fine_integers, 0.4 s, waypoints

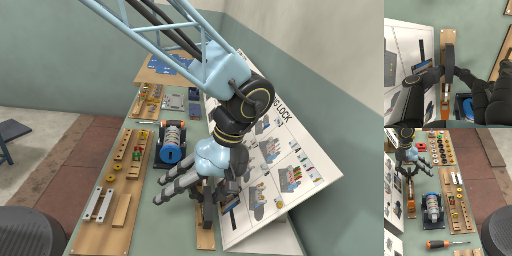R 797 -229 69, -5 1 -100, -98 18 5, 12, tips 0 -18 175, 30 118 163, 0 17 178, -30 114 166. Camera 637 -550 487, 24 80 -54, 97 -21 12
79748,-22943,6905,19834,-23896,-646,1154,0,-1779,17537,3034,11800,16262,0,1705,17752,-3034,11387,16615

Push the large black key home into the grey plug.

79725,-22921,8107,19835,-23894,-647,0,0,290,16581,3034,10497,17132,0,-1330,16216,-3034,10361,17222
